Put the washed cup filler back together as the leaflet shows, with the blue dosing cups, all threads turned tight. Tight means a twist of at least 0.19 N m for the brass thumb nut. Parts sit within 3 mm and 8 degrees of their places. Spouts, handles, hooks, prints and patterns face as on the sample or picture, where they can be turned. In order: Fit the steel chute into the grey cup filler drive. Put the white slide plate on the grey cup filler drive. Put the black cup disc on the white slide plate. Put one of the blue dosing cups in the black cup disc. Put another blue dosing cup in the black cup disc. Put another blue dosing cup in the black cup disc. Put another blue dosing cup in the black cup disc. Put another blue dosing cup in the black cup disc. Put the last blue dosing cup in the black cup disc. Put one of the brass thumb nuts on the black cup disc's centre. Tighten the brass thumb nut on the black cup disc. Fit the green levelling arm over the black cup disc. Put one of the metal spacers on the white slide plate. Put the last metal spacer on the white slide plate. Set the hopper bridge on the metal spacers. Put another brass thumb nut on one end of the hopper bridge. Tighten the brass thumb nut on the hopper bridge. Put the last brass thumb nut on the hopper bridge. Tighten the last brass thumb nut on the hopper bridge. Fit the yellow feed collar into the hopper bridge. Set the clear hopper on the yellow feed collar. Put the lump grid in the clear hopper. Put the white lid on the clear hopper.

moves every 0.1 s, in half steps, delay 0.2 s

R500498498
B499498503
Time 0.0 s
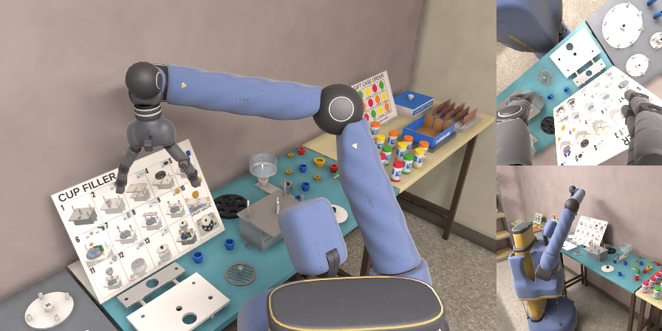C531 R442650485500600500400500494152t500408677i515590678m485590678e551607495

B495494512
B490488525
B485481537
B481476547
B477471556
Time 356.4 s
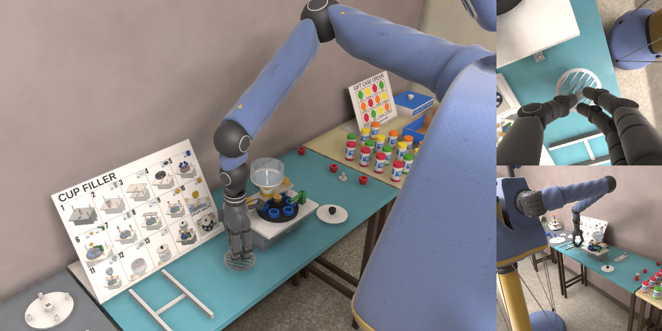C531 R489711495500600500540500409002t500486676i515514679m485506676e551567562

R505396512500468498500e536418502
R508398517500468498500e543422503
R510400521500466498500e549424505
R515402529500466498500i500489496e555426506
R518408536500466500500e563432507
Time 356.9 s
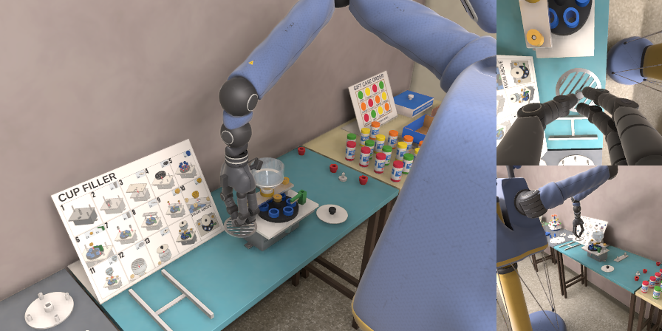C531 R491683500499600500567500426002t500486676i515514679m485506676e562544563

R523416550500466500500e572442512
R531432563500468498500e578454518
R536454577500468498500e579470522
R541474584500466498500e579484526
R544490588500466500500e579494528
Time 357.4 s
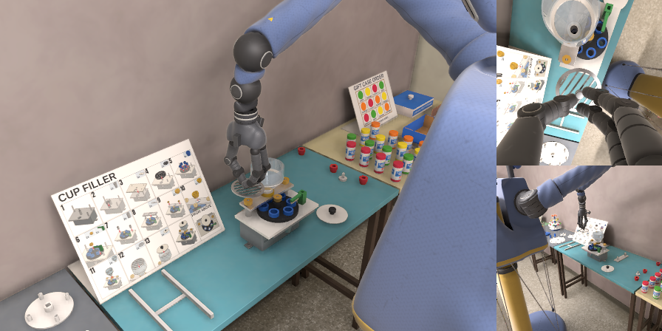C531 R499663516499600499587500451002t500486676i515514679m485506676e583529567

R544498588502468500500
R541502584502470500500
R536506573502472500500
R526508554502478500500e536506512
R516508533502486498500e517504506
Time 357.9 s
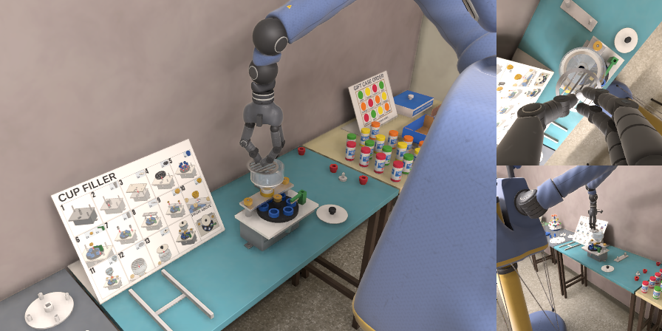C531 R510663540499600499598501479002t500486676i515514679m485506676e603529573

R505504513502492500500e508504503
R502500500
hold
hold
hold
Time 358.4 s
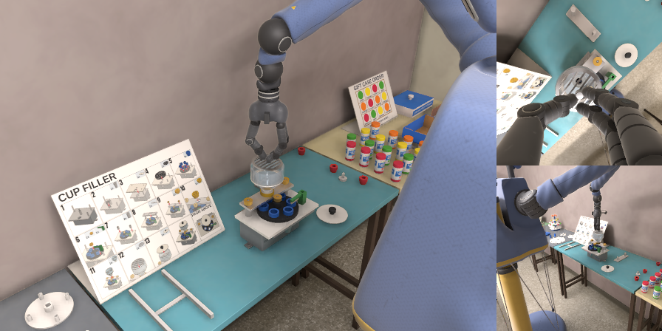C531 R512665545499600500599501486002t500486676i515514679m485506676e605528574

R498500496
R495504494500502498500
R495506492
R497506494
R500508496
R502508498
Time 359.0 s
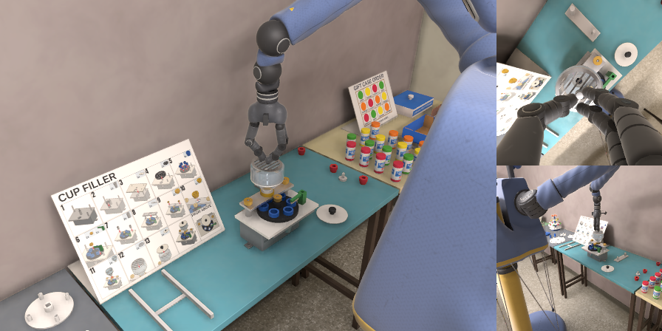C531 R512667544500600499599500486002t500486676i515514679m485506676e603529574

R502508498500502500500
R500508496
R500508496
R500506496
R500506496502502500500
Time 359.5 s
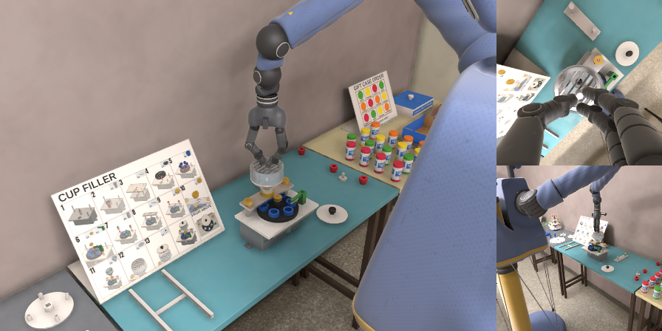C531 R512670544500600499599500485002t500486676i515514679m485506676e602532575

R500506496
R500508498
R500508498e503528514
R500508496e506536517
R502508498e506534515
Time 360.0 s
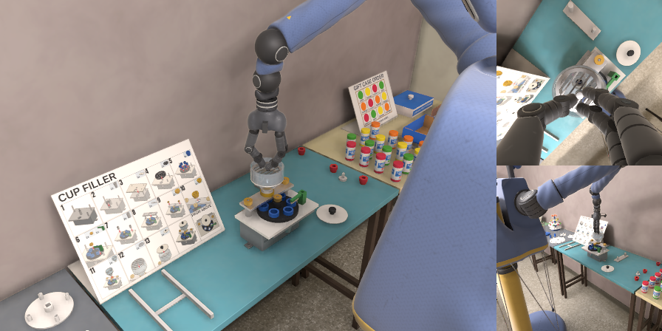C531 R512672544500600500599500484002t500486676i515514679m485506676e602535576

R500506498
R500508496
R499508494
R500506496
R500506498
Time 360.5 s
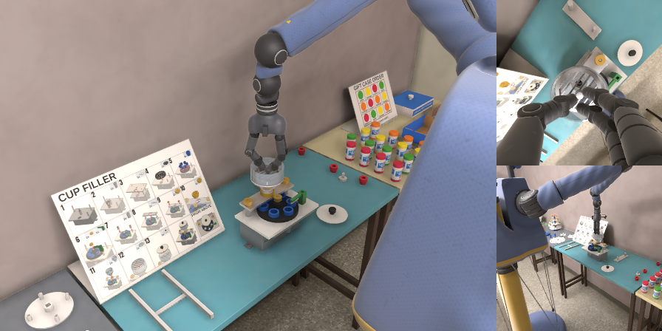C531 R512675545500600500599500484002t500486676i515514679m485506676e602539578

R500506498
R502504496
hold
R500498496
hold
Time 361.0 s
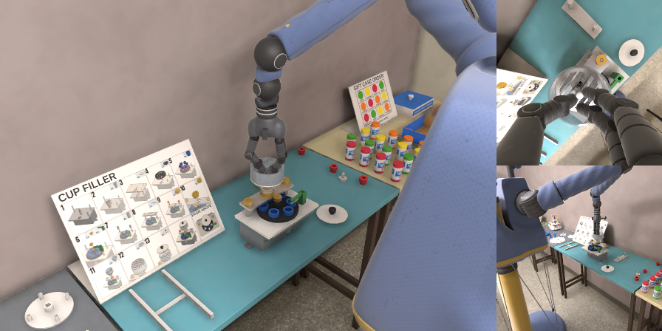C531 R512677544500600500599500484002t500485676i515514679m485506676e601541578

Rt500504499i500491497
Rt500501500i500497499
R500496498t500499500i500501500m500501500
Rt500498499i500503500m500503500
Rt500497499i500503500m500504500
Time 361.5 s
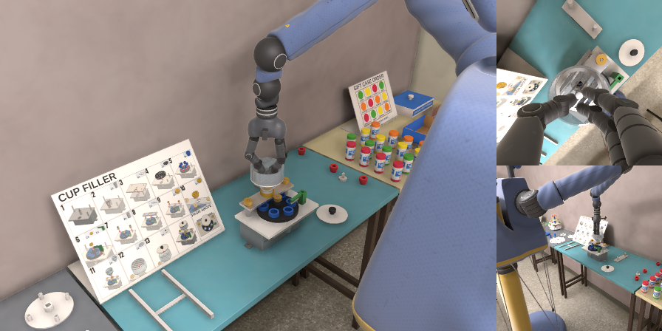C531 R512677545500600500599500484004t500484677i515515679m485506676e601540578

Ri500503499m500504500
Rm500505500
Rt500501500i500501499m500506501
Rt500501500
Rm500504501
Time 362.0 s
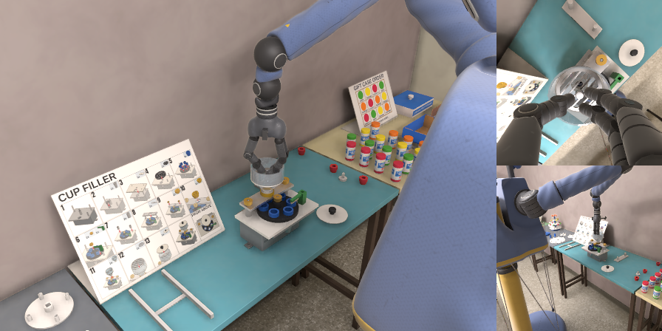C531 R512677545500600500599500484011t500481676i515518678m485512676e601540578

Rm500503501
Rm500503501
Ri500499500
R502494496m500502501
R502478496
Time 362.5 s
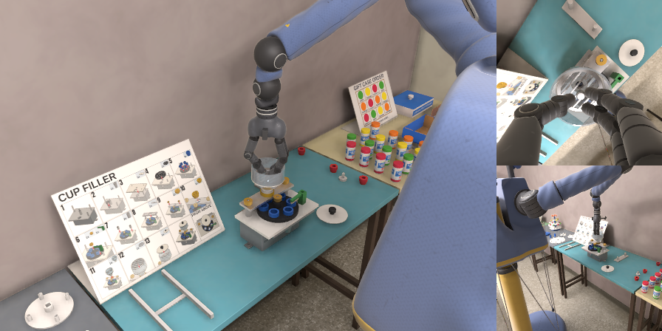C531 R512677545500600500599500484012t500482676i515518678m485516677e601540578

R502462498t500495500i500504500m500507501
R512452501t500490500i500509500m500510500
R529454507
R560468520e571486508
R586484531e594496512
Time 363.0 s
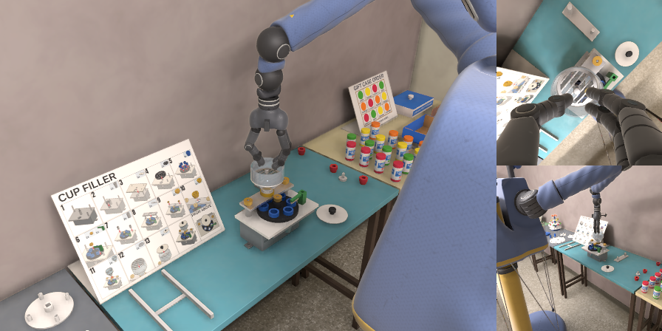C531 R515668546500600500599500484028t500474676i515524678m485524678e608536578

R598494534e606506515
R598496534498498498500e606512513
R596500534e606518509
R594510534e605524507
R590528531e600554513
